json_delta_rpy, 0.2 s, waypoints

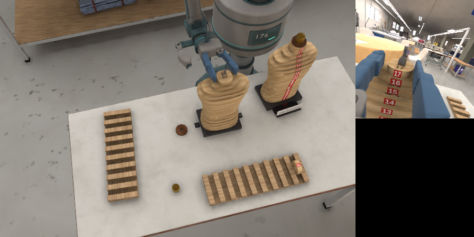R 398 -321 330, 100 -3 -1, -3 -100 0, 66. Base. Camera 1026 -605 1283, -47 10 -88, 29 96 -5

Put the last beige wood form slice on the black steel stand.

{"arm": {"position": {"x": -9.2, "y": -0.1, "z": 1.6}, "rotation": {"roll": 0.0, "pitch": 0.0, "yaw": 0.2}}}
